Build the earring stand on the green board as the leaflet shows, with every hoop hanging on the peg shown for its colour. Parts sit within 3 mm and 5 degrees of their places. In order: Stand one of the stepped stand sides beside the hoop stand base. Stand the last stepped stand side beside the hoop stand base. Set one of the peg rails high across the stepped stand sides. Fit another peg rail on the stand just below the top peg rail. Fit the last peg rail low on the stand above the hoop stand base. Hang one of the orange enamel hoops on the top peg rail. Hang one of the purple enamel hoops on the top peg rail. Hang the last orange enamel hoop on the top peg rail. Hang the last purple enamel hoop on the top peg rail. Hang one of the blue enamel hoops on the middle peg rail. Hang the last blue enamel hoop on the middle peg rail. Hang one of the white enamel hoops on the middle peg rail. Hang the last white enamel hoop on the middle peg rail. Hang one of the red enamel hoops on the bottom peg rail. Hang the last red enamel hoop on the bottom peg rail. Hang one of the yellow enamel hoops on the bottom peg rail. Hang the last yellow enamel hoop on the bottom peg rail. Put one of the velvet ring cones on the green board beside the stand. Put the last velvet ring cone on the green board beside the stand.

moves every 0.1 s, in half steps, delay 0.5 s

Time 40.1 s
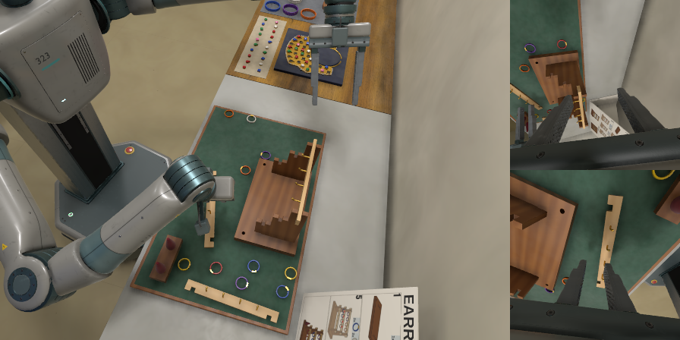C557 R488688346509593536400509501033e412661288 L558638386510582444597480488082e511620489

hold
hold
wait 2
R499500502
hold
hold
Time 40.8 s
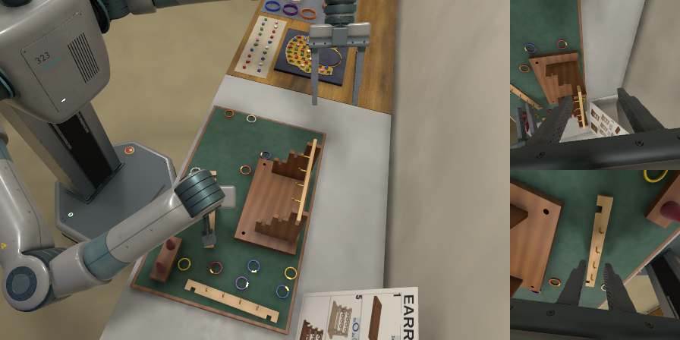C557 R484690345499591540400500497033e412660288 L558638386510582444597480488082e511620489

Re499492497
Re496468488
Re492448480
Re488438478
Re492430480
Re494430484
Re495432487
Re497434491
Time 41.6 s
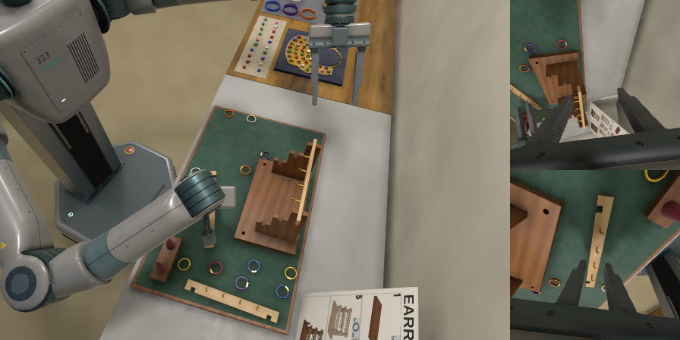C557 R485691345499591541400500497033e412658287 L558638386510582444597481488082e511620489

hold
Re501468498
hold
hold
hold
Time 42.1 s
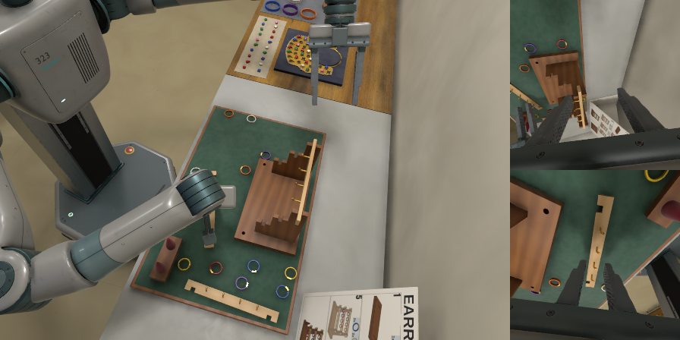C557 R485691345499592540400500496033e410644283 L558638386510582444597480488082e511620489

hold
R497508501
R499522502
R499536502
R499544502502500501500
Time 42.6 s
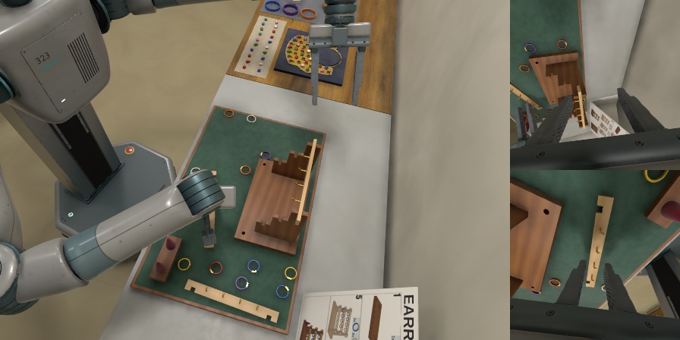C557 R485691345499591540400500497033e409637282 L558638386510582444597480488082e511620489

R500542500
R500538500
R499526502
R497516501
hold
R497502501500500500467
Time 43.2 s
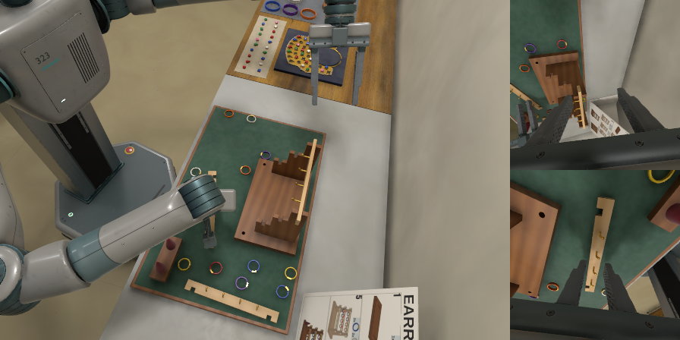C557 R485695345499591541400500497033e409640282 L558638386510582444597480488082e511620489

hold
hold
hold
R497496501
R497484501
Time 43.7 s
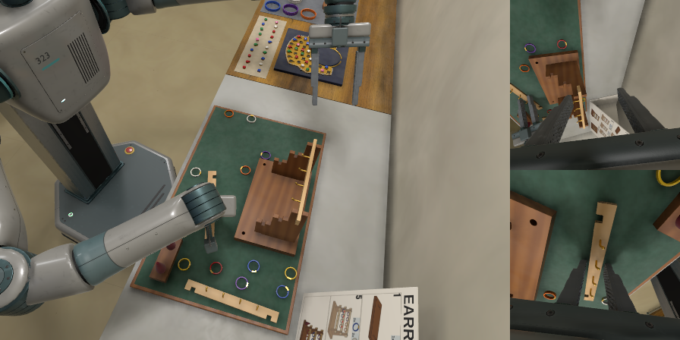C557 R485701345498591541400500497033e408644282 L558638386510582444597480488082e511620489

R500470500499500497500
R503456499495494489500
R506448499489484481500
R512442501482470466500e496462495
R521438502472460455500e496456495
R528436505467452449500e498452496
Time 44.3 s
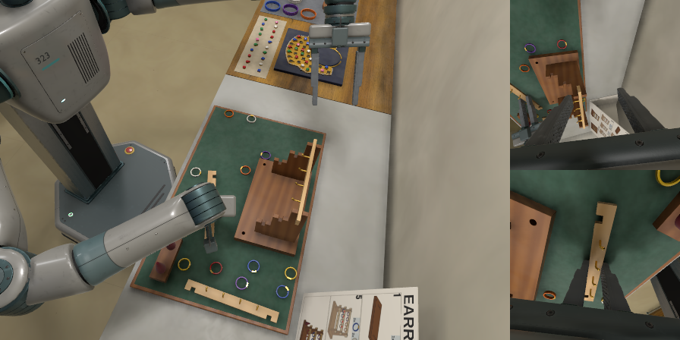C557 R485700345498591541400499497023e408644282 L558638386510582444597481488082e511620489

R533438505461448447500e503456502 Le501502491
R537440506457446449500
R537444506451446450500
R539444507448448455500
R539444507444448458500
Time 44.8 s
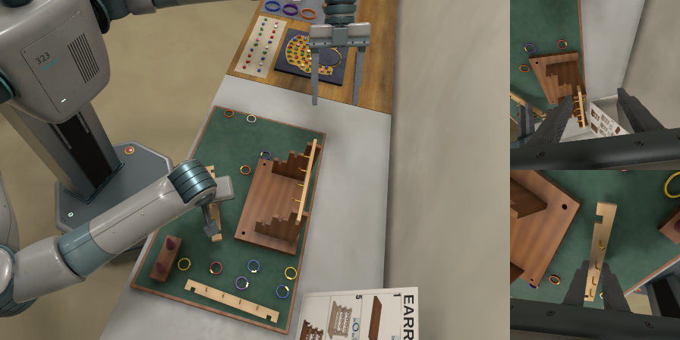C557 R487690345511594532404518479023e407637281 L558638386510582444597481488082e511620489

R540446505441450463500
R542450506437450465500
R542452506435452468500
R542452506432454471500
R542454506429456474500
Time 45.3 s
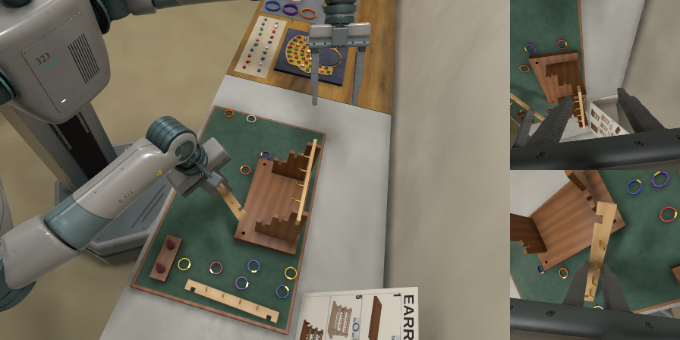C557 R495678347536593510429534438023e409628282 L558638386510582444597481488082e511620489

R542454506425460479500
R540458505423462482500
R542458506421466485500
R542462506420468490500
R542464506419472491500
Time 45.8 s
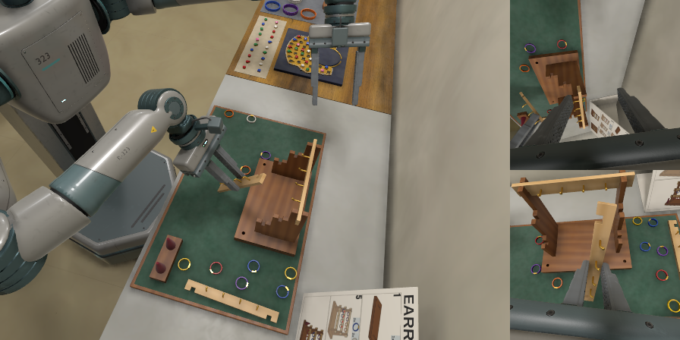C557 R504669348558581487463512408023e414619287 L558638386510582444597480488082e511620489

R543466505417476495500
R543470505416480496500
R543476505413484500500
R544482503414488502500
R544490503413494504500
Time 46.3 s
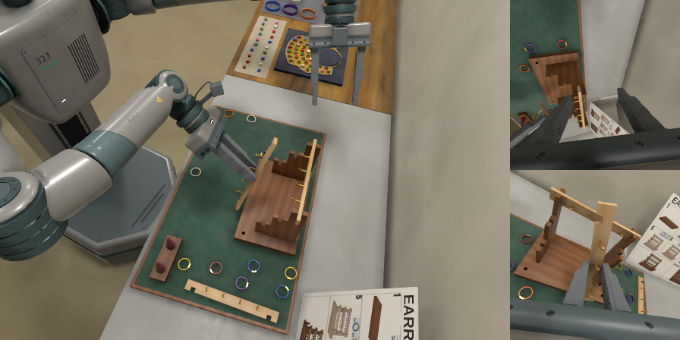C557 R514660349574557464488458410023e425607300 L558638386510582444597480488082e511620489

R545500501415498505500
R544514499418502507500
R544526496427504509500
R538536494442504507500
R529538493461504505500
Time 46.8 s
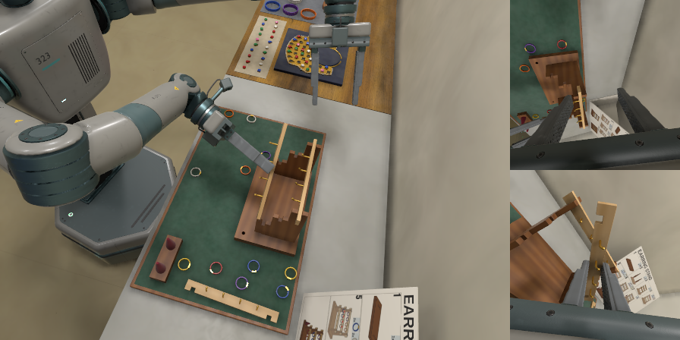C557 R522656350579531448496417444023e434600314 L559638386510582444597480488082e511620489

R518532495
R509520497492502502500
hold
hold
hold
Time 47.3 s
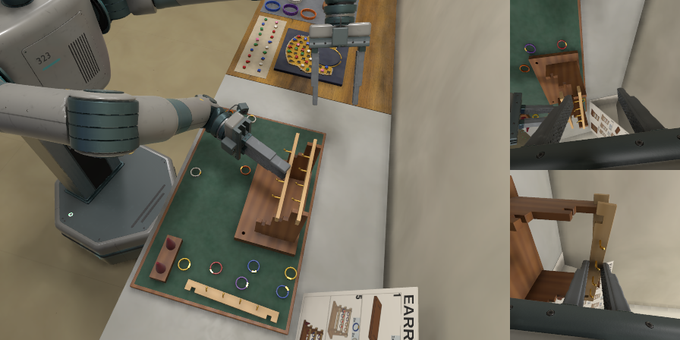C557 R532661350578502437500400496023e448603337 L559638386510582444597481488082e511620489

hold
hold
R497498498
R495498497
hold
hold
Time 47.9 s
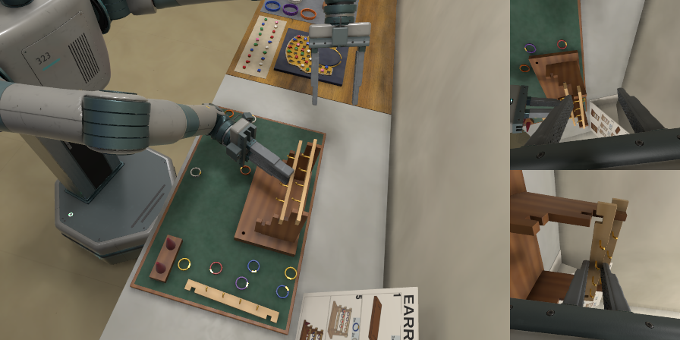C557 R534664349577500436500400500023e449606339 L559638386510582444597481488082e511620489

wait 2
R497498501
R494500501498500499500
R493502503
R494506501
R497510501
R498512499
R498512499
R497512501
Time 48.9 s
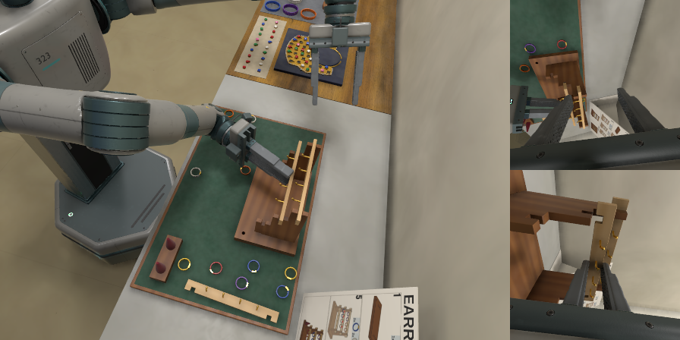C557 R534664349577500436500400500023e449606339 L559638386510582444597481488082e511620489

R497512501
R497512501
R497512501
R496514499
R496512499
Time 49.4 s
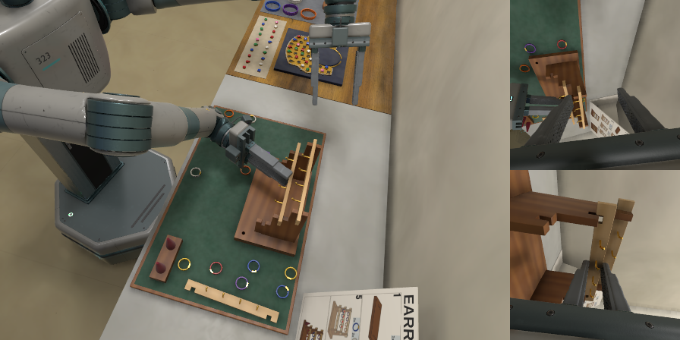C557 R534667349577500436500400501023e450608339 L559638386510582444597481488082e511620489

R496512499
R497510501
hold
hold
hold
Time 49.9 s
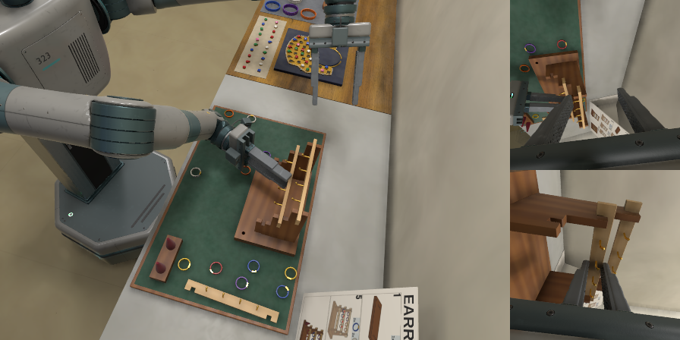C557 R534670350577500436500400501023e450610340 L559638386510582444597481488082e511620489

R497500498500500500510
R496498499
R486496507
R473496518
R457498531504500501500
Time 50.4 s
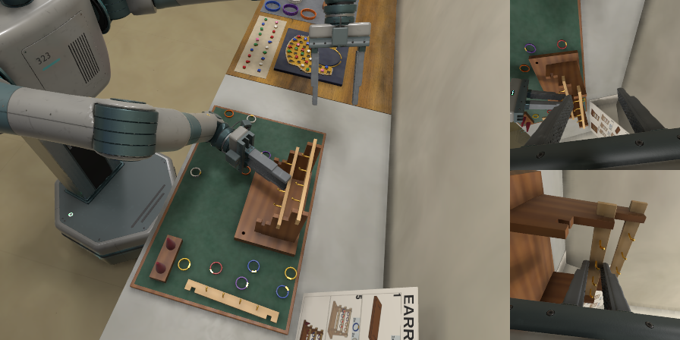C557 R534671350577499436499400500023e451612340 L558638386510582444597480488082e511620489

R446500534511500502500
R438506514530502506500
R433512481551504510500
R432518447568508514500
R432522423577512518500
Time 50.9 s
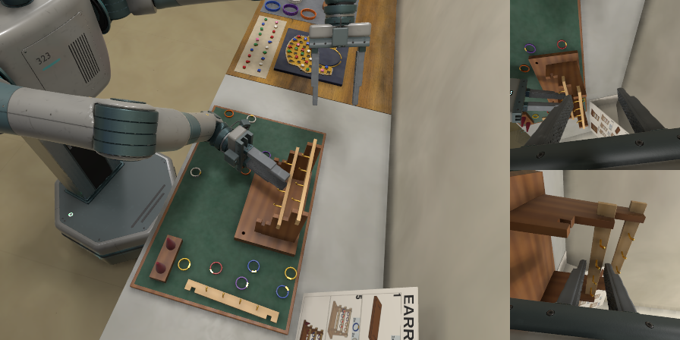C557 R532672351577500437500400500033e451612340 L559638386510582444597481488082e511620489

R434524408580516518500
R437524400579520519500
R442526396578524521500
R444524393574528523500
R447524389571532524500
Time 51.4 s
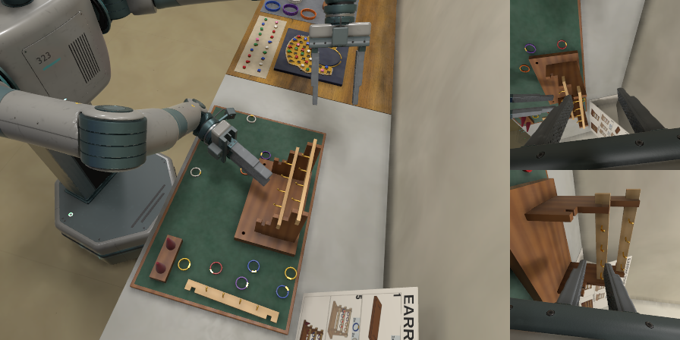C557 R520674351576518437505403477033e446609330 L559638387510582444597481488082e511620489

R449524389570536525500
R452524388566540527500
R455524388564542531500
R459524388560544533500e445520460
R464524389557544534500
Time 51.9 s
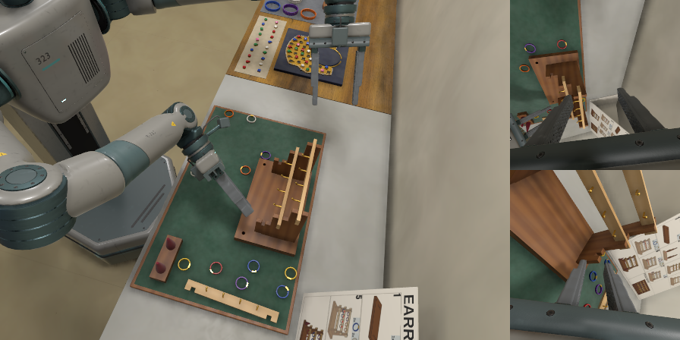C557 R509679331561561449511430429033e424608298 L558638386510582444597480488082e511620489

R472526394553546536500
R481528403548544537500
R493526421538538533500
R503522442527528525500
R506514466515518517500
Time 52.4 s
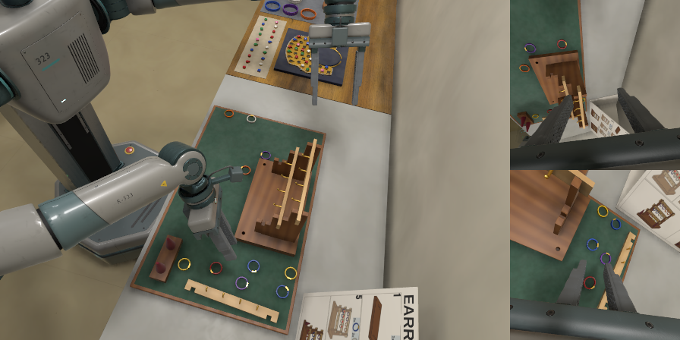C557 R500685308533590471497471404033e406612282 L558638386510582444597480488082e511620489

R505508482508510510500
hold
hold
hold
hold
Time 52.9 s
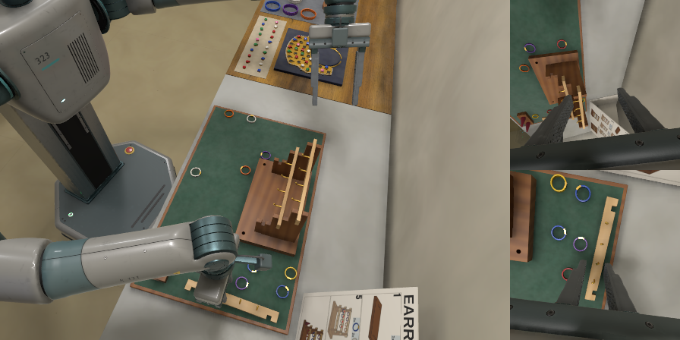C557 R497690289505600497473498404033e409618283 L559638386510582444597480488082e511620489

hold
hold
R501498503
hold
hold
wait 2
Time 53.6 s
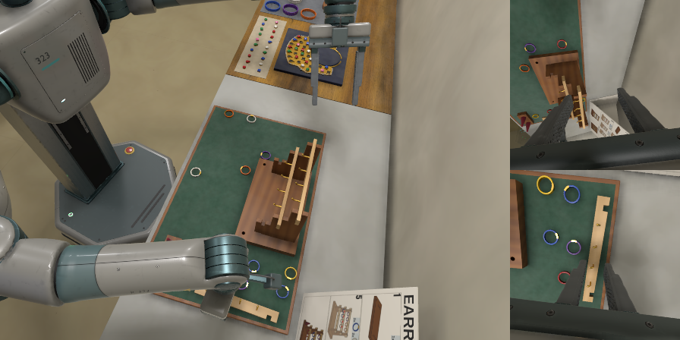C557 R498692286500600500469500405033e412620285 L558638386510582444597480488082e511620489

R498508503
R498520503
R498536503500502500500
R496542502
R496542502
R497538501e511516505
R499526502e513512506
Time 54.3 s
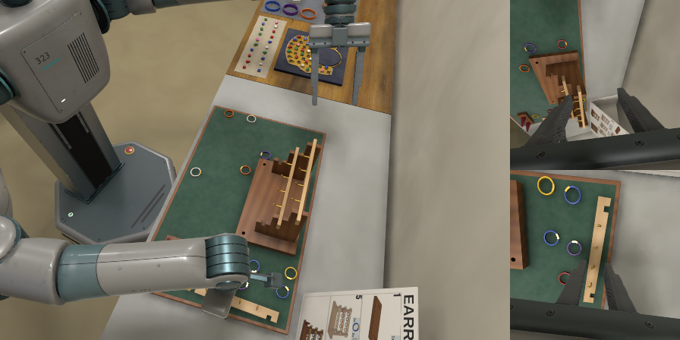C557 R499692287500600500469500405033e413620285 L558638386510582444597480488082e511620489

R499516502
hold
R497502501500500500467
hold
hold
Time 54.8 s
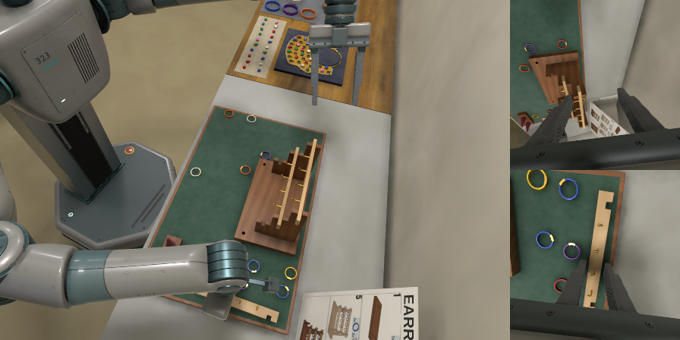C557 R498701287500600500468500405033e413624285 L558638386510582444597480488082e511620489

hold
R497496501
R497484501
R498470503498502499500
R499456509497510491500
R500448522495522479500
R504448544494536462500
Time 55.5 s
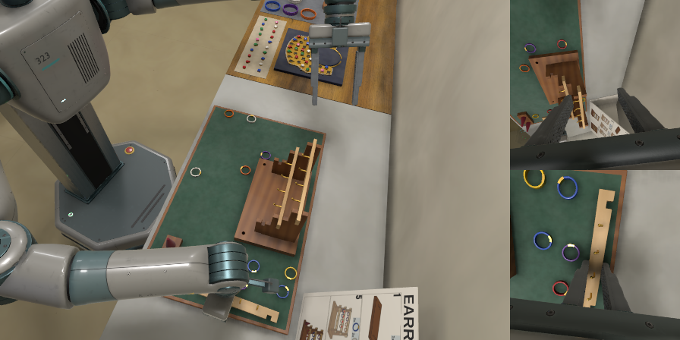C557 R498702287500600500468500405023e413625285 L558638386510582444597480488082e511620489

R510450567494548448500
R517452589497554440500e431480466
R521454601500556435500e451488476
R527456607507554432500e465496484
R529460611512552431500e488518492
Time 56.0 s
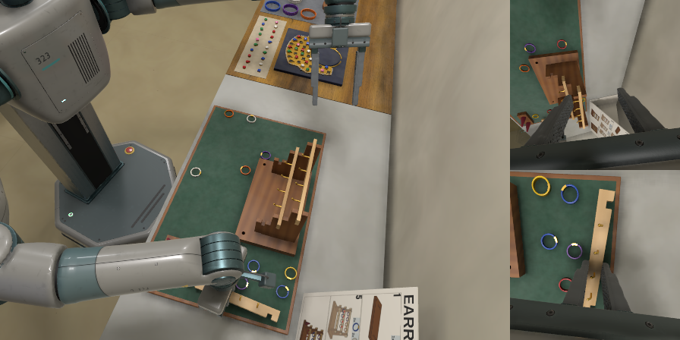C557 R499696289506600498461500408023e410622284 L558638386510582444597481488082e511620489

R531462612516550429500e506534499
R532462613521548430500e525554505
R535464613525544427500
R536462611529540425500
R538464608530536424500
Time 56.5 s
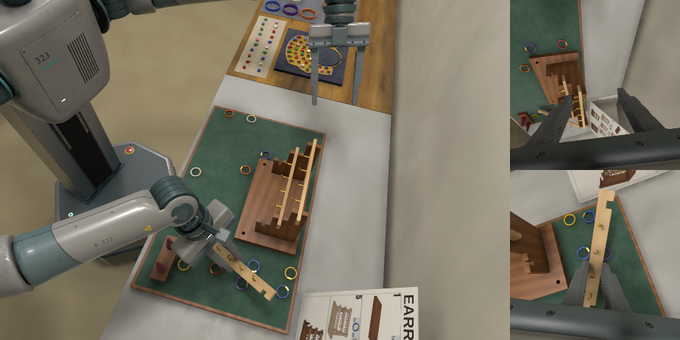C557 R503687306545588486434522428023e398618277 L558638386510582444597481488082e511620489

R541466607534532421500
R546468603536528421500
R548472597539524420500e571642570
R553480586538518422500e559642573
R557488570536512425500e546634575
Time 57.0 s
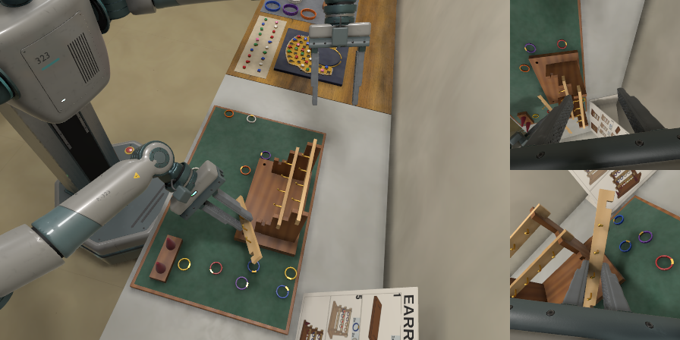C557 R509680329577561479437564456023e402628278 L558638386510582444597480488082e511620489

R555500547529508440500
R548510522520504456500
R534514506
R518512498505500489500
R507508497
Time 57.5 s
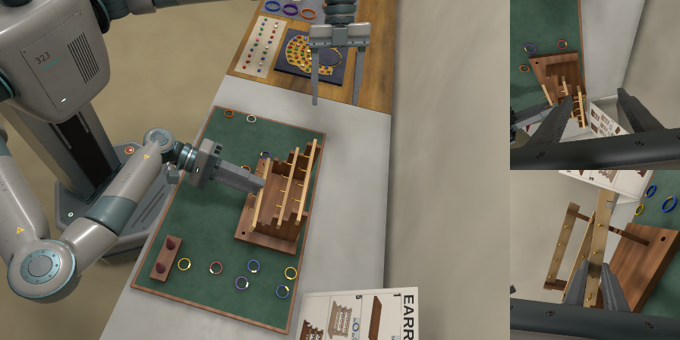C557 R519674349595520475476596487023e416654289 L558638386510582444597480488082e511620489

hold
hold
hold
hold
R497498501
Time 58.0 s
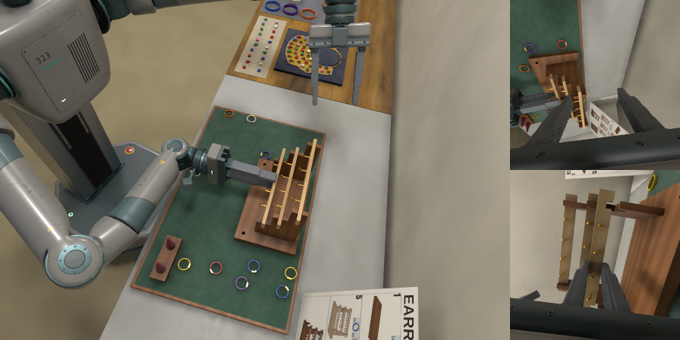C557 R527676353596500473500600499023e419670298 L558638386510582444597481488082e511620489

hold
R494498501
R493498503
R492502502501500498500
R494506501
R496512499
R498512499
R498512499
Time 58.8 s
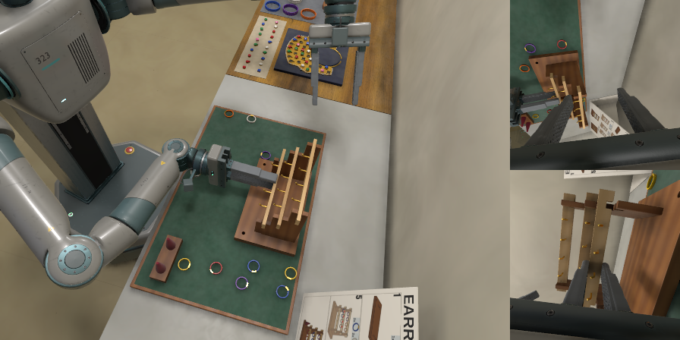C557 R527677353596500473500600500023e419671298 L558638386510582444597480488082e511620489

R497512501
R497512501
R497514501
R498514499
R498516499
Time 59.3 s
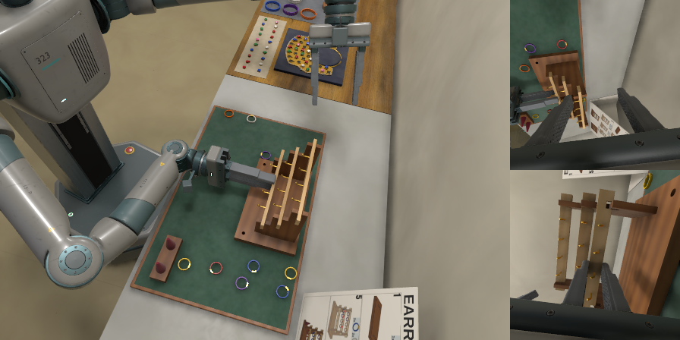C557 R526679354596500473500600500023e419672299 L558638386510582444597481488082e511620489

R497514501
R497510501
R497506501
hold
hold
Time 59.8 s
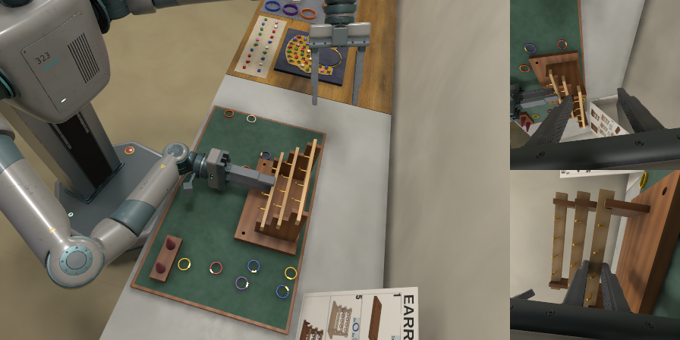C557 R526682354596500474500600500023e418674299 L558638386510582444597480488082e511620489

R497500501500500500510
R496498499
R483498503e498496496
R468496508
R451498515503498502500
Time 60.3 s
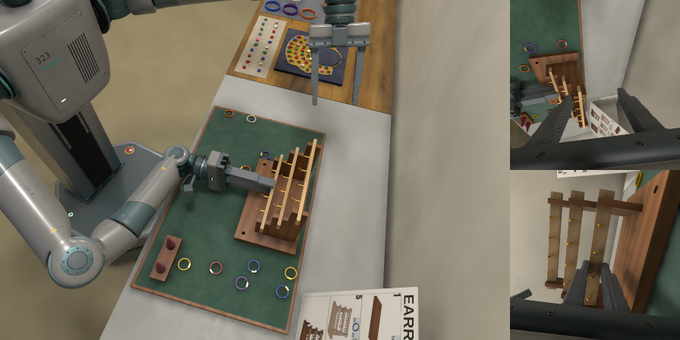C557 R526684354596499474501600500023e417676299 L558638386510582444597480488082e511620489

R440500525507494504509
R440500546520484513500e481498482
R445502571536474522500e485488483
R452500600548468530500e499478487
R458500619555464537500
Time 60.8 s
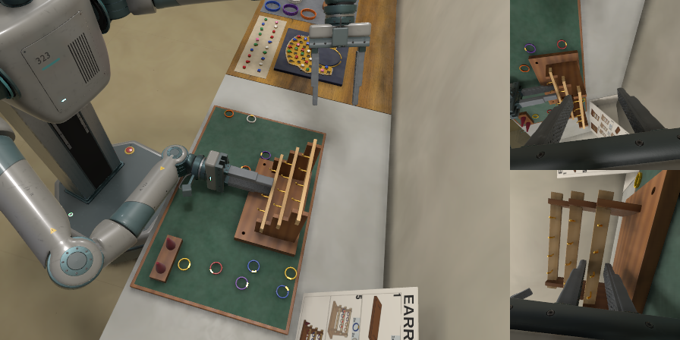C557 R525684354596500474500600500033e417676299 L559638386510582444597481488082e511620489

R461500633556464542500
R463500637556466545500
R464502640554470548500
R466502641553472550500e551470532
R466502641552474555500
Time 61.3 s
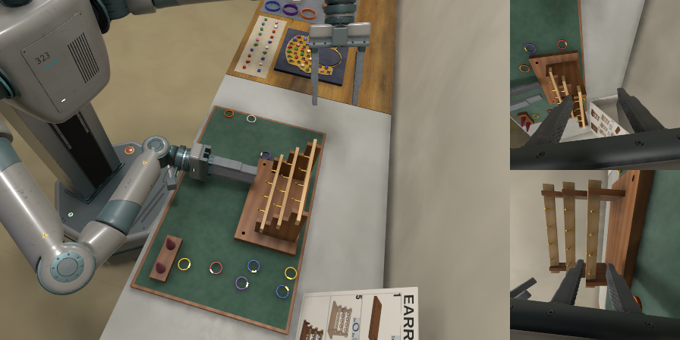C557 R513685367598516489486597519042e414674296 L558638386510582444597480488082e511620489

R466502641550476558500
R464504640548478561500
R463506637545480562500
R464510632541484564500
R465514621537484563500
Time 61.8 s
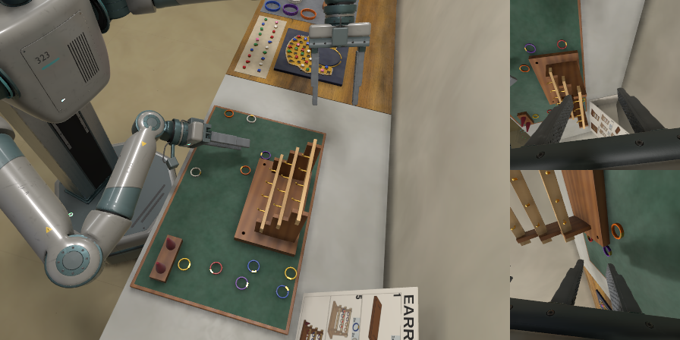C557 R506685392588543519453577544042e421670300 L558638386510582444597480488082e511620489

R471514596529488553500
R475514570523490542500
R482512541514494526500
R488510521509496516500
hold
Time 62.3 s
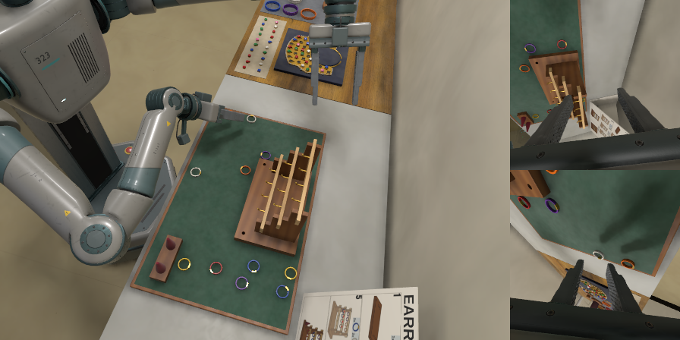C557 R499687419560564547422533553042e432666310 L559638386510582444597481488082e511620489

hold
hold
hold
hold
hold
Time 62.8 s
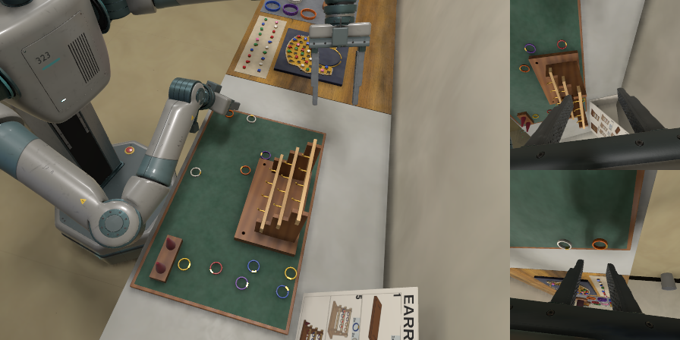C557 R495690434537571560414502551042e438667319 L559638386510582444597481488082e511620489

R497498498
hold
R497498498
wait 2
R497508498
R497520498
R497534498499500502500
R497540501
R497538501
R497534501
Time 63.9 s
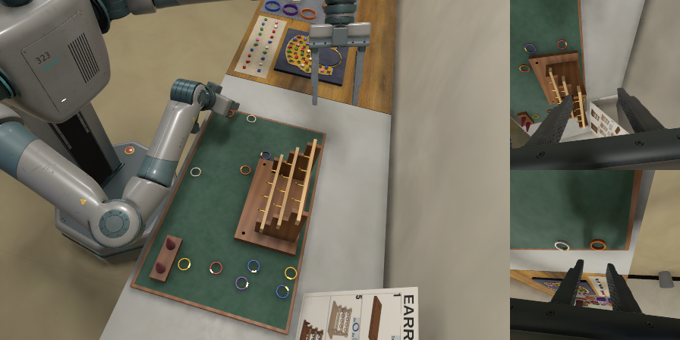C557 R495690434536571561414500550042e437668319 L559638386510582444597481488082e511620489

R498524499
R498514499
hold
R496502499500500500460
R496500499500500500460
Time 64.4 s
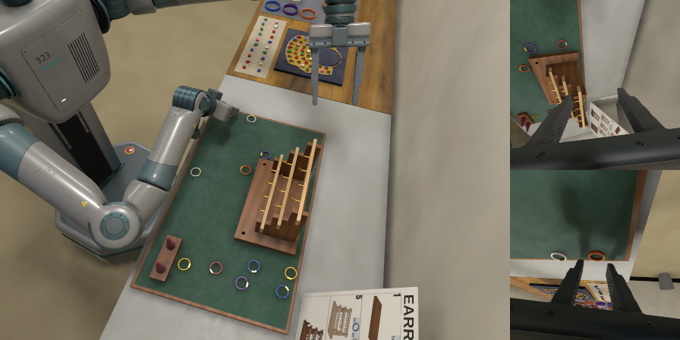C557 R494697434535571561413500550042e436671319 L559638386510582444597481488082e511620489

R496500499500500500469
hold
R497496501
R498486499
R498472496498498496500
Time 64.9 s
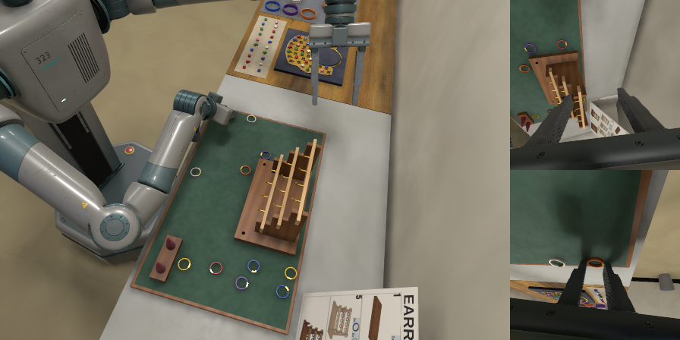C557 R495700434535571561414500550030e435674319 L558638386510582444597481488082e511620489

R505456479490490483500
R510446456478482468500
R521438425469472457500
R528436401461468450500
R534436385458466448500
R535438376455466448500
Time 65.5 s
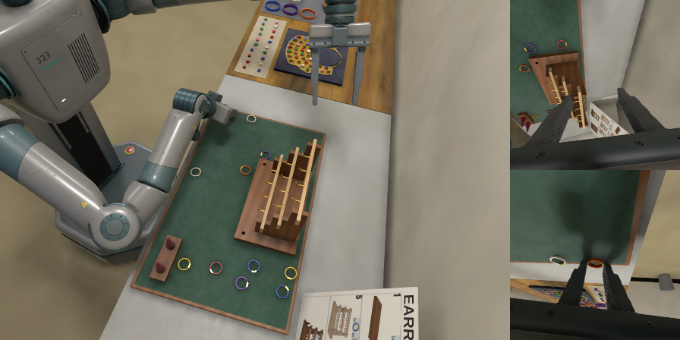C557 R495698434536571561413501550029e435673319 L559638386510582444597481488082e511620489

R537440373454466450500
R538440369452468453500
R539444367451468455500
R539444367449468458500
R540446365446468459500e443432442
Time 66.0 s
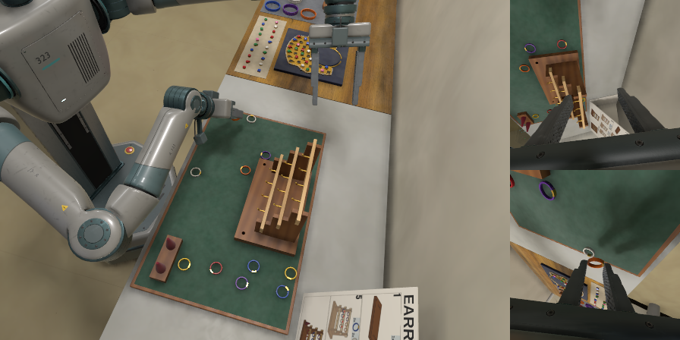C557 R500686417547571552412538528029e434659309 L558638386510582444597481488082e511620489

R542446366445468460500e444434448
R543448368444470462500e445440453
R545450369442470464500
R545452369440470464500
R548454371439470466500
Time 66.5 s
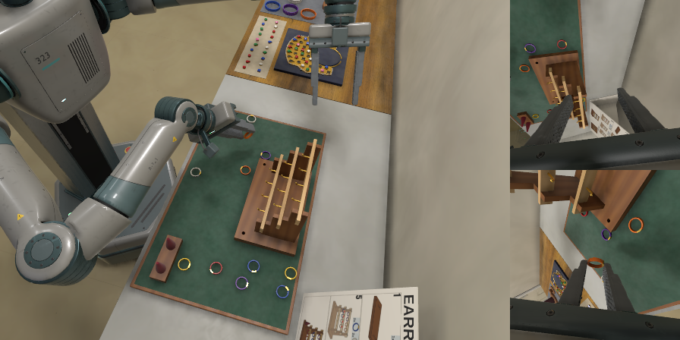C557 R509675390559569541428568490029e424643294 L558638386510582444597480488082e511620489

R548462378437472468500
R549466391440474471500
R546478418451480476500
R539486446464486485500
R529496471480492491500
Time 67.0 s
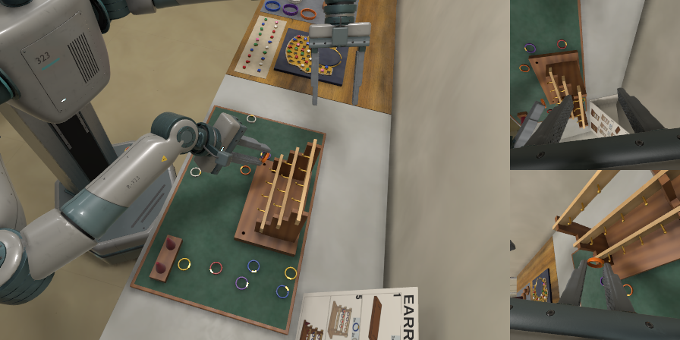C557 R520664361571565527457571444029e411629284 L558638386510582444597480488082e511620489

R519498486
R509500497
hold
R499498502
hold
